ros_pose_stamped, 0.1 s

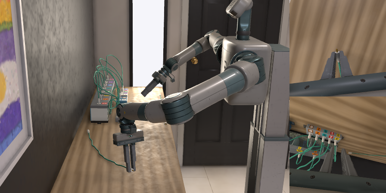R 517 -501 173, 69 18 -70, -26 97 0, 22. L 579 280 58, -8 17 -98, 88 47 1, 13. Base. Camera 537 1723 827, -1 -96 -29, -100 1 1
right_pose: {position: {x: 0.5166, y: -0.5011, z: 0.1734}, orientation: {x: -0.119, y: 0.914, z: 0.050, w: 0.385}}
right_gripper: {position: 0.0218}
left_pose: {position: {x: 0.5789, y: 0.2800, z: 0.0585}, orientation: {x: -0.514, y: -0.853, z: -0.053, w: 0.077}}
left_gripper: {position: 0.0129}
base: {forward: 0.0000, left: 0.0000, turn_left: 0.000}

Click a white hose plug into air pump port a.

right_pose: {position: {x: 0.5168, y: -0.5011, z: 0.1734}, orientation: {x: -0.119, y: 0.914, z: 0.050, w: 0.384}}
left_pose: {position: {x: 0.5302, y: 0.2791, z: 0.0447}, orientation: {x: -0.520, y: -0.846, z: -0.063, w: 0.103}}
left_gripper: {position: 0.0105}
base: {forward: 0.0000, left: 0.0001, turn_left: 0.000}
